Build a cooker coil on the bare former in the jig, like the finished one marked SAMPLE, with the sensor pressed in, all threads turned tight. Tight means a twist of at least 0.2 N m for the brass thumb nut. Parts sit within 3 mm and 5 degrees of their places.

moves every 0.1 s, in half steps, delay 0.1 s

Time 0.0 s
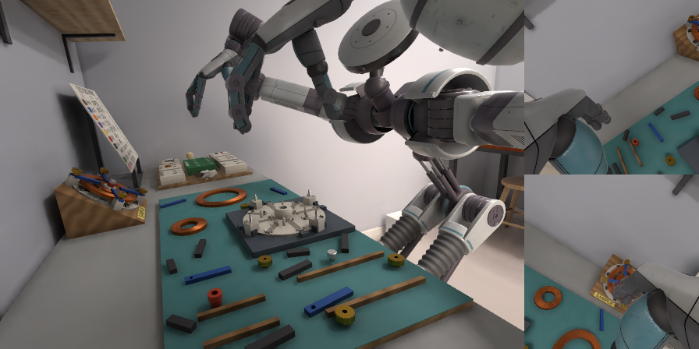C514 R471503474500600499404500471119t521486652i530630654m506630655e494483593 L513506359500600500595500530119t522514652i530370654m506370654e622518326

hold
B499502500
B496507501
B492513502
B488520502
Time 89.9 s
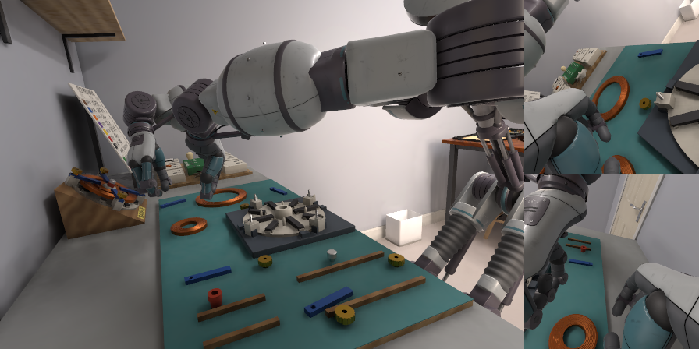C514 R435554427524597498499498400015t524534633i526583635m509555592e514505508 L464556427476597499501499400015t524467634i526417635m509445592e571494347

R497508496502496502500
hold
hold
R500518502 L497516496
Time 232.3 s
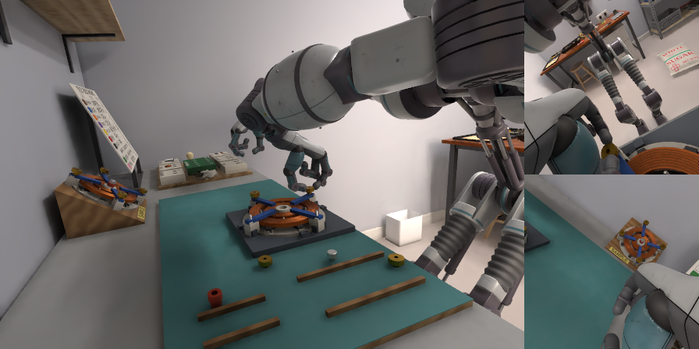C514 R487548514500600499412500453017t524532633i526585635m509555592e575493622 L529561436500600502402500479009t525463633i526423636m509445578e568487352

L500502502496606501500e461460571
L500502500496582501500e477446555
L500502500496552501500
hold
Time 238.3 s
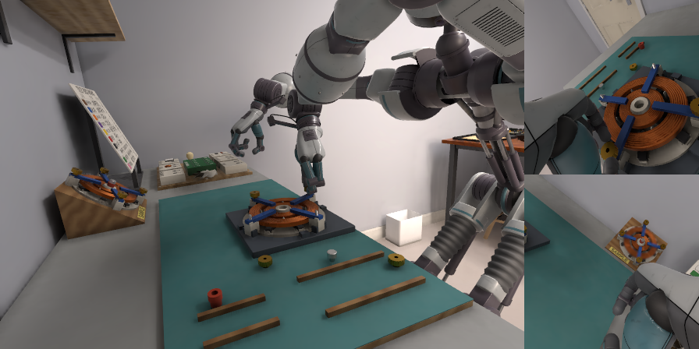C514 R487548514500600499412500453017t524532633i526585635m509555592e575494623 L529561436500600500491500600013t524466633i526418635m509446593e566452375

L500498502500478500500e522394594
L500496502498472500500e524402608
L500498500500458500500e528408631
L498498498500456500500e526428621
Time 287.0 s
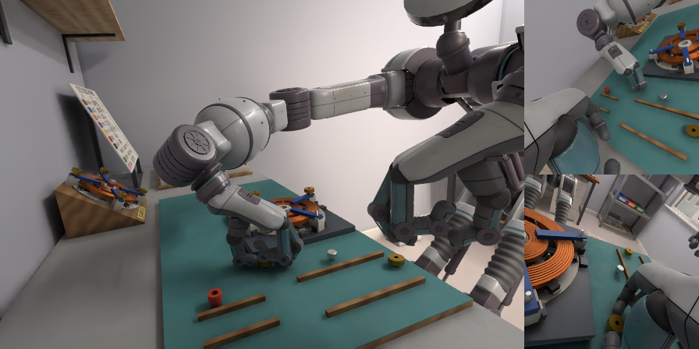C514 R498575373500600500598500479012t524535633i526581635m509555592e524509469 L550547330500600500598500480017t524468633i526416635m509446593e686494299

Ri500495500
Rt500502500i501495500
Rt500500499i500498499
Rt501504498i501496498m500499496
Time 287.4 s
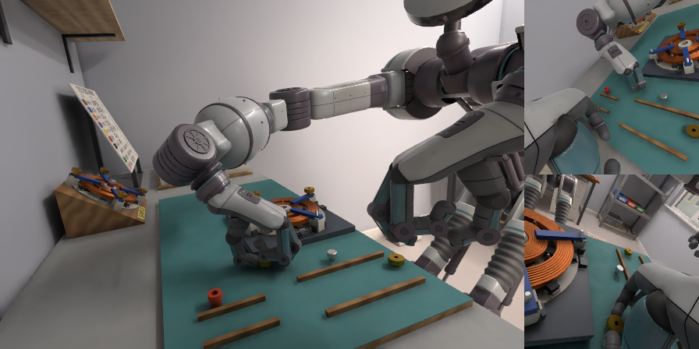C514 R498575373500600500598500479010t524536634i526578636m509555592e524509469 L550547330500600500598500480017t524468633i526416635m509446593e686494299

Rt501507497i501494496
R500496500m500500496
R500480500500496500500t501508497i501492497m500500496
R500460502500488500500m500500496
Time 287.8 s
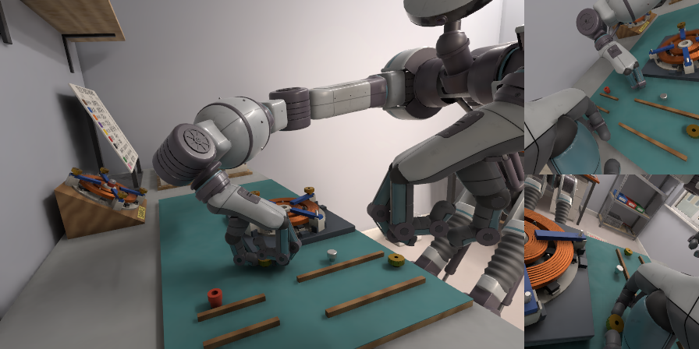C514 R498574373500600500598500480009t524537632i526577634m509554588e524508469 L550547330500600500598500480017t524468633i526416635m509446593e686494299

R497442509500466500500m500500496e515464467
R495436519500444500500m500500496e522456452
R493438532502430500500e525460453
R491452544502424502500m500500496e515464469
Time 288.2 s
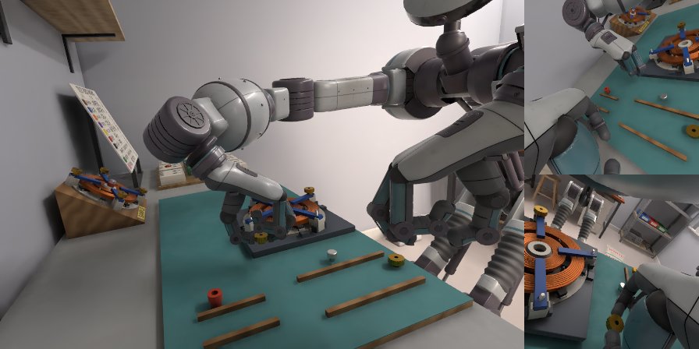C514 R497562377500600499599500514008t524537632i526577635m509554582e527501462 L550548330500600500598500480017t524468633i526416635m509446593e686494299

R486466551502422502500e508458487
R485478557502422502500e502434502
R486488563504422499500t501507498m500501498e499424516
R485488567504422499500e491430534
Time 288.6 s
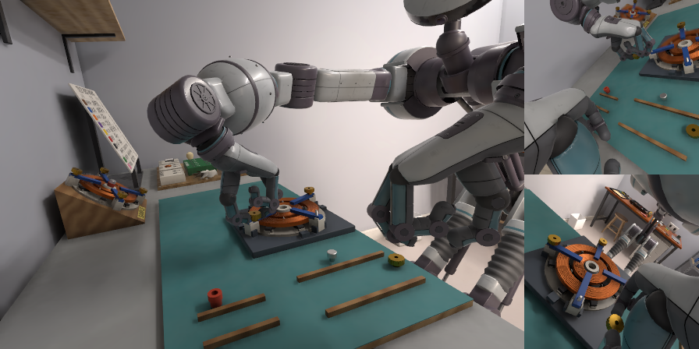C514 R494556388500600499576501565008t524537632i526577635m509555579e527488463 L550547330500600500598500480017t524468633i526416635m509446593e686493299

R485498567504432499500e484456549
R484496561502444500500e482462552
R489502546502462500500
R492498528500480500500
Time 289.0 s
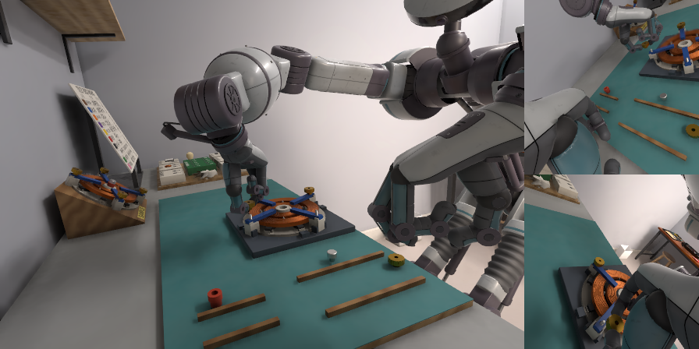C514 R492555400500600500544500590009t524537633i526577635m509555578e523480473 L550547330500600500598500480017t524468633i526416635m509446593e686494299

R498502512502492500500
hold
hold
hold
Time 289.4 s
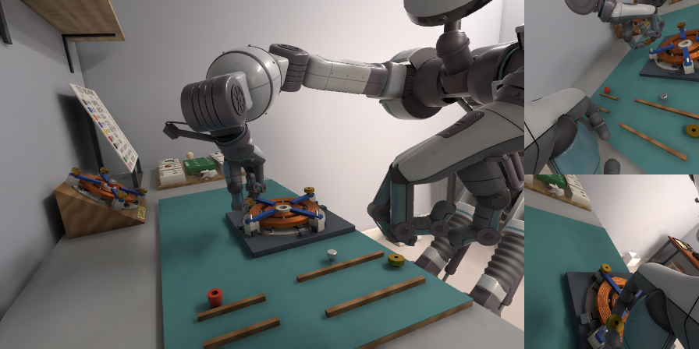C514 R491556402500600500541500591009t524537633i526577635m509555578e523480475 L550548330500600500598500480017t524468633i526416635m509446593e686494299

hold
hold
R500508498507500503500
R502516498511500504500e512500474
R502518498509500503500
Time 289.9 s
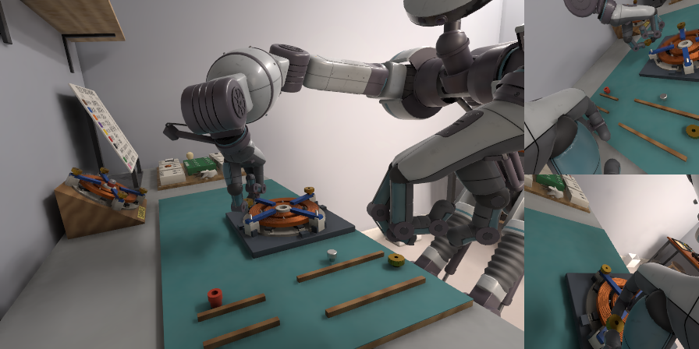C514 R491557402499600504541496591009t524537633i526577635m509555578e524480472 L550547330500600500598500480017t524468633i526416635m509446593e686493299

R500514498
R500514500
R500510500500500502500
R500506500
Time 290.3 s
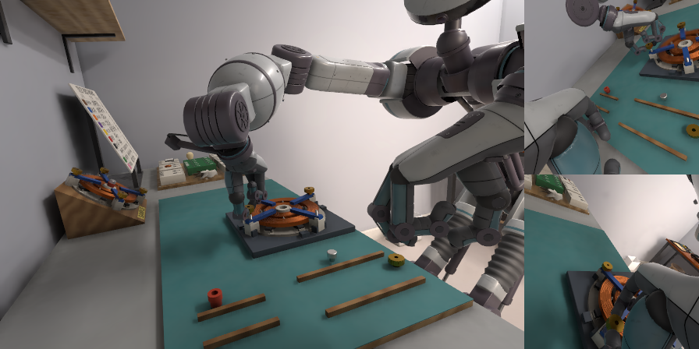C514 R491560402498600506541495591009t524537633i526577635m509555578e524481470 L550547330500600500598500480017t524468633i526416635m509446593e686493299

hold
hold
hold
R500506502t501508497
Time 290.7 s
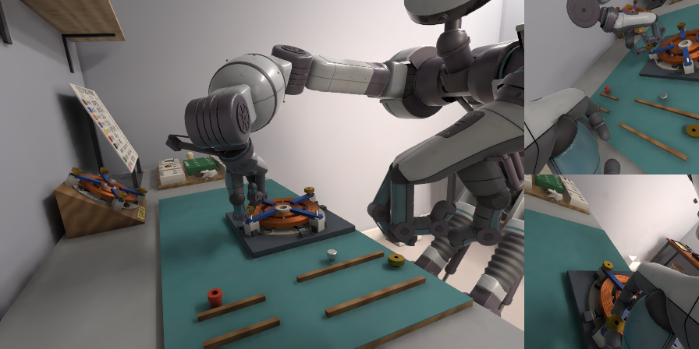C514 R491560402498600506541495591009t524537633i526577635m509555578e524482470 L550547330500600500598500480017t524468633i526416635m509446593e686493299

R500510502500504500500i501491496
R502510500500524500500t501509497
R500508498500550500500e498522500
R498508498500582498500e493530507
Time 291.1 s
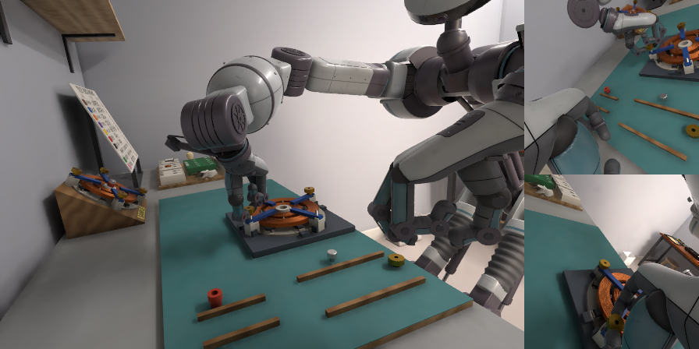C514 R492561402498600506556496583008t524537632i526577634m509555578e524484470 L550547330500600500598500480017t524468633i526416635m509446593e686493299

R496506499500606498500e482538527
R494506499500618498500e475528559
R494506501498622498500
R496504503498622498500e461504618
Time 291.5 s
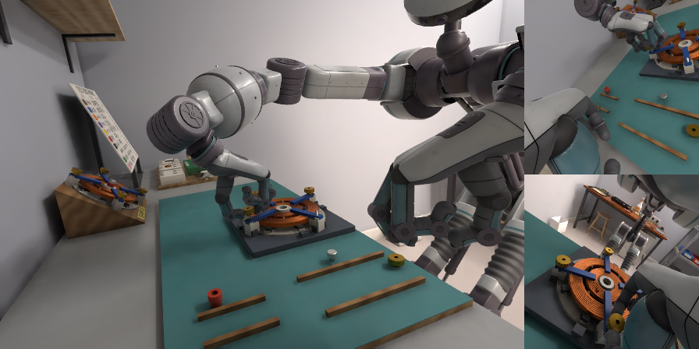C514 R491561401503600506598497517008t524537632i526577634m509555578e519489481 L550547330500600500598500480017t524468633i526416635m509446593e686493299

R497504505498622498500e465490642
R499502504498622498500e473478657
R499504504496622499500e484466659 Le500500500
R499502504496618499500
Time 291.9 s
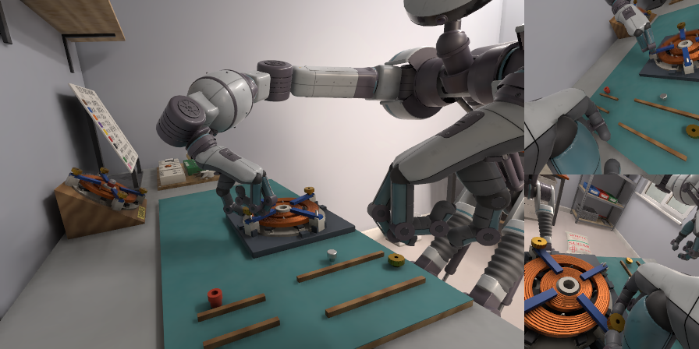C514 R491562401505600503577498436008t524537632i527577634m509555578e515484509 L550547330500600500598500480017t524468633i526416635m509446593e686493299

R499502504496614499500e509438624
R501504504494602501500e519416588
R503504504494590501500
R503504504496582501500e537380504
